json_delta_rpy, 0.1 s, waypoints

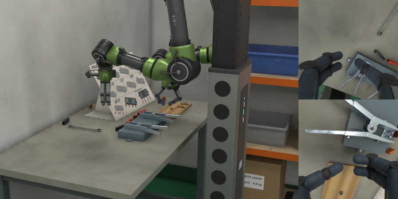R 241 -213 883, 17 5 -98, 91 37 18, 16, tips 0 -17 129, 12 16 131, -12 16 131. L 372 147 988, 0 0 -100, 40 -92 0, 22, tips 0 21 146, 12 -19 147, -12 -19 146. Base. Camera -557 1832 1549, 38 -88 -28, -92 -40 0

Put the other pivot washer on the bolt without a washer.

{"right": {"position": {"x": -5.5, "y": -62.7, "z": -8.1}, "rotation": {"roll": -6.0, "pitch": 9.6, "yaw": 25.6}, "thumb": {"thumb_x": 0.0, "thumb_y": -0.1, "thumb_z": -0.1}, "index": {"index_x": 0.0, "index_y": -0.1, "index_z": 0.1}, "middle": {"middle_x": 0.0, "middle_y": -0.1, "middle_z": 0.1}}, "left": {"position": {"x": 0.3, "y": 0.1, "z": 0.3}, "rotation": {"roll": 0.0, "pitch": 0.0, "yaw": -0.1}, "thumb": {"thumb_x": 0.0, "thumb_y": 0.1, "thumb_z": 0.0}, "index": {"index_x": 0.0, "index_y": 0.0, "index_z": -0.7}, "middle": {"middle_x": 0.0, "middle_y": -0.7, "middle_z": 0.3}}, "base": {"forward": 0.4, "left": 0.3, "turn_left": 0.0}}
